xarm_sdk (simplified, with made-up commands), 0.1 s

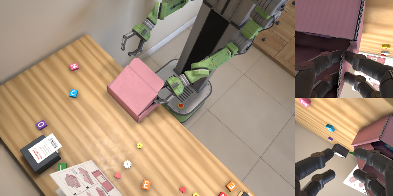R 510 -163 157, 87 5 -50, -32 82 -48, 28, tips 18 -22 147, 18 22 146, -18 22 146, -18 -22 147. L 572 108 104, 84 -25 -48, 18 97 -19, 0, tips 18 6 145, 18 -6 146, -18 -7 146, -18 6 145. Base. Camera 1057 356 1140, -39 -24 -89, -70 70 13
right.set_servo_cartesian([509.8, -163.1, 157.2, -136.2, 46.3, -124.0])
right.set_gripper_position(189)
right.move_thumb(18.2, -21.9, 146.8)
right.move_index(18.4, 22.1, 146.5)
right.move_middle(-18.4, 22.2, 146.4)
right.move_ring(-18.4, -21.9, 146.7)
left.set_servo_cartesian([572.2, 107.9, 104.1, -158.4, 58.8, -171.8])
left.set_gripper_position(0)
left.move_thumb(18.2, 6.4, 144.9)
left.move_index(18.4, -6.0, 146.4)
left.move_middle(-18.4, -6.9, 146.1)
left.move_ring(-18.4, 5.7, 145.2)
base.move(0.0, 0.0, 0.0)

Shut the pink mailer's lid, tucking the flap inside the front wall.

right.set_servo_cartesian([505.9, -160.4, 164.7, -130.8, 39.9, -115.3])
right.set_gripper_position(187)
right.move_thumb(18.2, -22.0, 146.8)
right.move_index(18.4, 22.2, 146.4)
right.move_middle(-18.4, 22.4, 146.4)
right.move_ring(-18.4, -22.0, 146.7)
left.set_servo_cartesian([572.0, 107.8, 104.3, -158.0, 59.1, -171.5])
left.move_thumb(19.2, -12.6, 134.9)
left.move_index(18.4, 28.0, 124.2)
left.move_middle(-18.4, 29.0, 119.3)
left.move_ring(-18.4, -21.3, 129.2)
base.move(-0.1, 0.0, 0.0)
